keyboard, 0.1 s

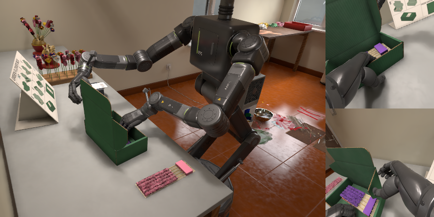R -318 494 921, 51 65 -56, -68 -9 -73, 45, tips 15 18 124, 21 77 125, 4 77 125, -13 77 121, -27 80 110. L -138 658 931, -26 94 24, 87 12 47, 18, tips 15 -30 124, 21 -64 125, 4 -63 125, -12 -63 121, -28 -66 109. Base. Camera 1439, 3 50 87, 100 -6 0

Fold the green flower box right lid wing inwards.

R> x1 L> x3
